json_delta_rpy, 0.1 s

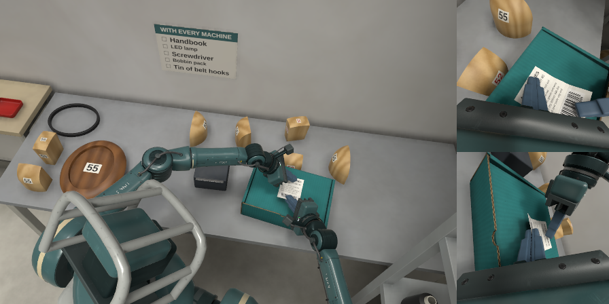R 531 -201 933, 62 66 -42, 50 8 86, 0. L 619 -181 925, 35 -61 -71, -87 -49 -2, 0. Base. Camera -63 -254 1964, 53 25 -81, 45 -89 2

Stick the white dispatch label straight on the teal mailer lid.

{}
